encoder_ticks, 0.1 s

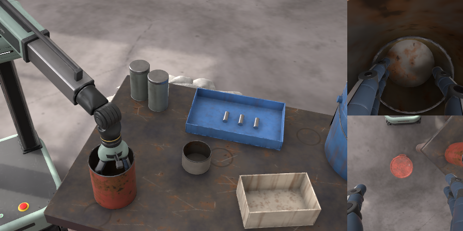R joints -16 108 235 0 -108 -74, 651 1 1153, 0 0 -100, 0 100 0, 126, tips 0 -75 146, 12 74 147, -12 74 147. L joints 18 75 199 3 -69 61, 646 358 800, 11 -1 -99, -17 -99 -1, 75, tips 0 56 151, 12 -34 157, -12 -37 157. Torso joints 690. Camera 1403 112 1813, -62 37 -69, 49 87 3
1868,3273,235,2048,823,1204,126,0,-75,146,12,74,147,-12,74,147,2258,2906,199,2077,1258,2741,75,0,56,151,12,-34,157,-12,-37,157,690

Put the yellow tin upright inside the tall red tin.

1868,3273,235,2048,823,1204,126,0,-75,146,12,74,147,-12,74,147,2258,2888,204,2077,1277,2740,111,0,77,144,12,-52,155,-12,-51,156,690
